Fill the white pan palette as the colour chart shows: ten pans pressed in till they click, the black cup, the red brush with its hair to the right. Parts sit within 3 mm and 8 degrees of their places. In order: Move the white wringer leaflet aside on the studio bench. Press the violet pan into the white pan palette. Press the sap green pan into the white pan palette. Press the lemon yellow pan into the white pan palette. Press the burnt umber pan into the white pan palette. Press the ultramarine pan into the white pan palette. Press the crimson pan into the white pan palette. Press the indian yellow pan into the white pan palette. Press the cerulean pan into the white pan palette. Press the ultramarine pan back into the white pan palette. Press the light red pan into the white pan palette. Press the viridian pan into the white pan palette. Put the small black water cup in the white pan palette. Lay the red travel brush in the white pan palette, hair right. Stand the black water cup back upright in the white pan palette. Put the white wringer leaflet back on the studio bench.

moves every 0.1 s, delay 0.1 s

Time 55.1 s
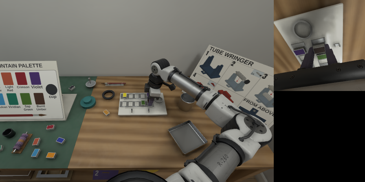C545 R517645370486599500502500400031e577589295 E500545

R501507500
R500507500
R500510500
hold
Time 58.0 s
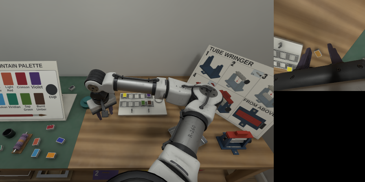C545 R460638341497600506413500450046e554583320 E500545

R445500471497533500500e445501528
R444500472497532501500e443501523
R444501472498530501500e440504519
R445500471498527501500e440501514
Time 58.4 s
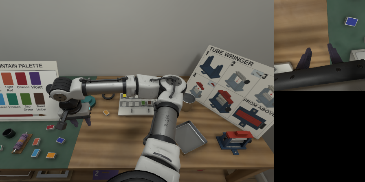C545 R437638328500600503400500495046e530584332 E500545

R450504473498523501500e446504510
R456504478499518501500e453504505
R470509485499512501500e468506502
R484509492500507501500e483505500
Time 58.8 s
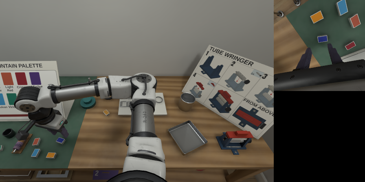C545 R417640318501600500403501526046e507585336 E500545

R495509496e495506500
hold
hold
hold
